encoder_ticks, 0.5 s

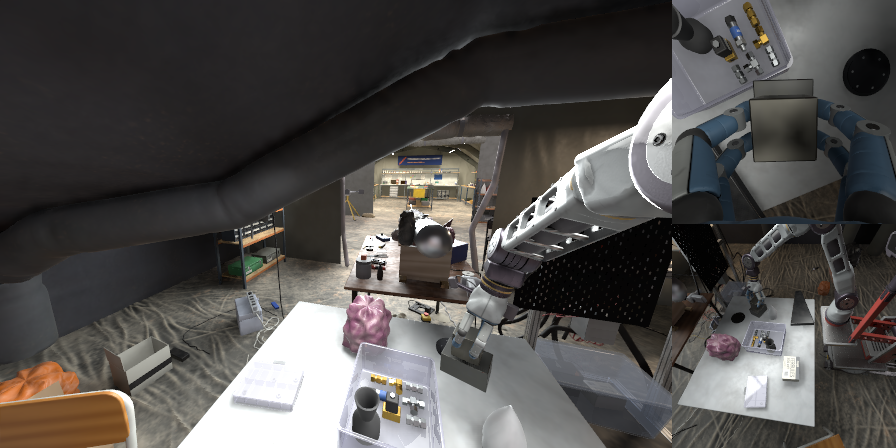R joints 4 24 100 15 51 15, 879 8 941, 11 19 -97, 88 -47 1, 53, tips 19 -34 146, 18 35 146, -18 35 146, -18 -35 146. Torso joints 310. Base. Camera 332 212 1336, 95 23 -21, 24 -97 0
2097,2317,3189,2218,2634,2215,53,19,-34,146,18,35,146,-18,35,146,-18,-35,146,310,0,0,2048

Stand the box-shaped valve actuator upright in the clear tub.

1988,2220,3333,2253,2605,2118,38,19,-9,138,18,-4,133,-18,-4,132,-18,3,133,310,0,0,2048
